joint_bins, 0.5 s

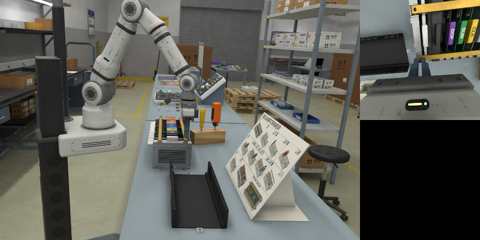R joints 45 22 122 0 36 -20, 366 -303 160, 0 0 -100, 42 91 0, 8. Torso joints 594. Base. Camera -250 -1379 549, 46 85 -26, 88 -46 5

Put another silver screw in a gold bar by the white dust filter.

128 133 129 128 122 128 0 128 128 128 128
